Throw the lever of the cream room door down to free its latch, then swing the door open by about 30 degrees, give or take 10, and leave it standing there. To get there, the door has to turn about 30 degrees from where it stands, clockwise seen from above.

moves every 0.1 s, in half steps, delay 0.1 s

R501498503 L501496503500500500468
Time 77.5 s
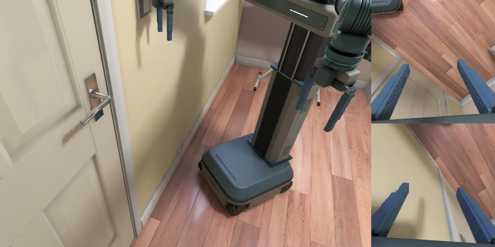C541 R487599492500600501545500411080e506536508 L584599371500600500544500410080e594536394

R502498501499498502500 L497496505
R502498501497498505500 L488496507499498502500
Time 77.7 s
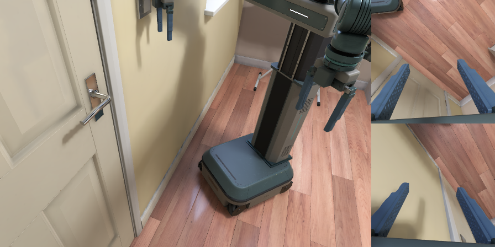C541 R487599492500600501545500411080e506536508 L584599371500600500544500410080e594536394

R503496499492494512500 L468496512497494508500
R502494497485490519500 L439496520496490514500
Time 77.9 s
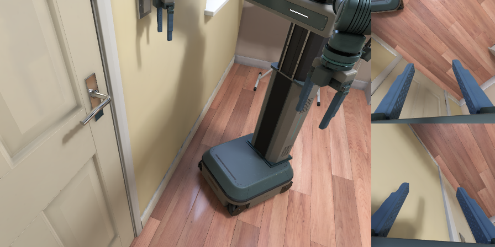C541 R487599492498600499546500411080e507536508 L582599371498600499545500411057e593536394

R503490495482488524500 L419494526495486516500
R503486495482488527500 L408492528493484517500
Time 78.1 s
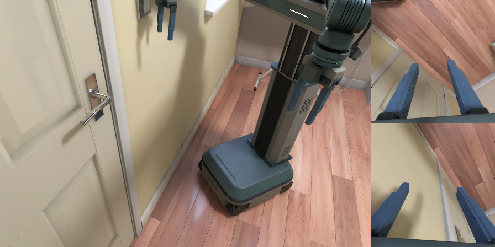C541 R487598491490599493550499414080e511536511 L574599373493600497549501413048e590536397

R505482492482488527500 L403490527494484520500
R507478490481488526500 L401490526494484520500
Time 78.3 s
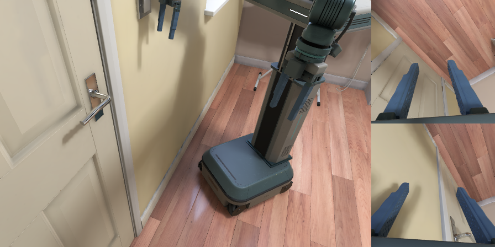C541 R488597490480597486554499416080e517536514 L563598376486599495554503416048e585536401

R509474489481486526500 L401488526494484520500
R513472492484486525500 L404486526493484522500
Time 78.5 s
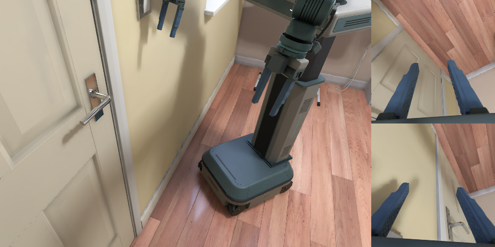C541 R488595489472593478559498419080e523536518 L552597379480598491559505420048e579536405

R514470493485488523500 L403482525493482522500
R514468493484490521500 L404482523493482522500
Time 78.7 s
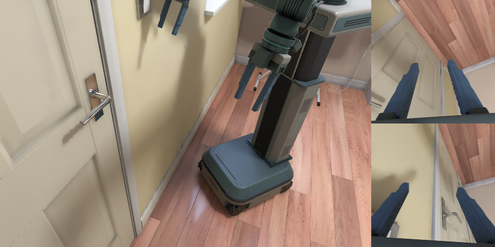C541 R490592487465589470563499422080e529536522 L541596382473595487564508423048e574536409

R512474493486492517500 L404480523493484522500
R507484497493496510500 L405478521493484522500
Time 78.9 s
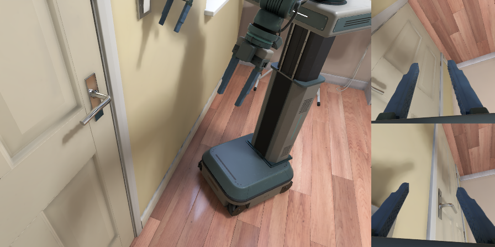C541 R491589486459584464566499425080e534536525 L530594384466593483568511428048e568536413

R503490499497498505500 L403476520493482522500
L403474520493482522500
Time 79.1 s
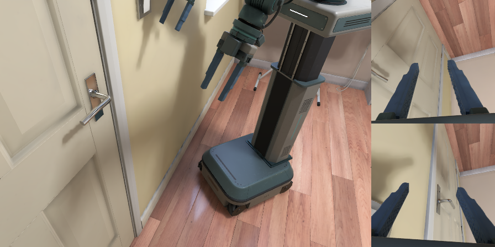C541 R491588486457582462567500426080e536536526 L519592386460589478572515432048e562536417

L405472521493482522500
L406468520492482523500
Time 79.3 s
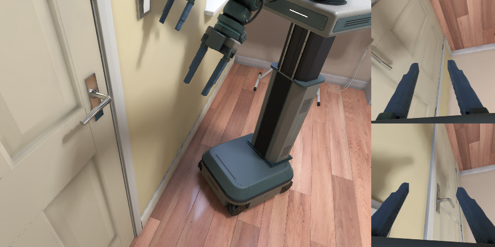C541 R491587486457582462567500426080e536536527 L508590388455585473575520437048e556536421

L407466518492480523500
L406464520492480523500
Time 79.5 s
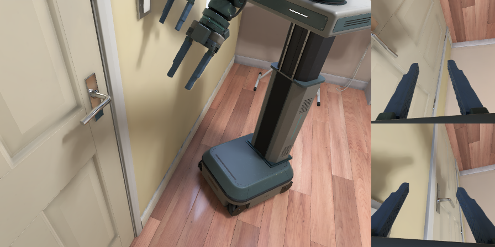C541 R491587486457582462567500426080e536536527 L498586390450580467578525442048e550536426

L409462519492480523500
L409460519494480524500
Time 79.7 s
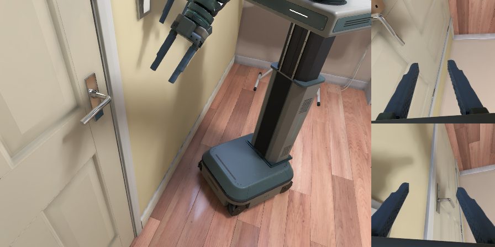C541 R491587486457582462567500426080e536536527 L487583392446575461580530447048e543536430

L410458520492480526500
L413456520491480525500
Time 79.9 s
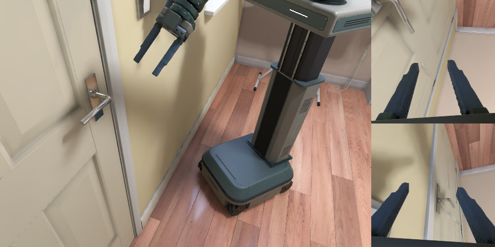C541 R491587486457582462567500426080e536536527 L477579394443568455581536453048e535536435

L413454520491478525500
L418452520492478526500
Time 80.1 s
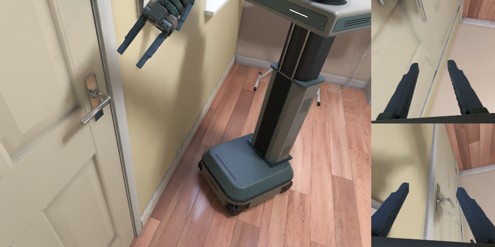C541 R491587486457582462567500426080e536536527 L467575396441561448580542458048e528536440

L425452520492480526500
L436456518492480523500
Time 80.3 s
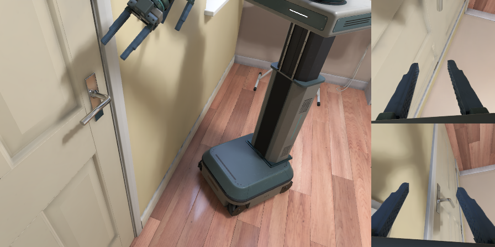C541 R491587486457582462567500426080e536536527 L458570398440554441579549463048e520536445

L452466514495484518500
L475478510498492511500
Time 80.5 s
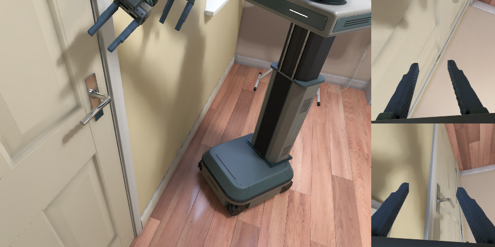C541 R491587486457582462567500426080e537536527 L451566400440548436578554467048e513536449

L491486503498496506500
hold
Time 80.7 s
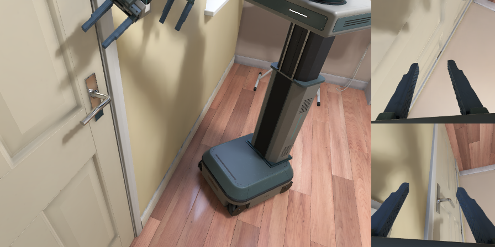C541 R491587486457582462567500426080e537536527 L448565401440545434577556469048e509536451

hold
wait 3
R505496503 L506496502
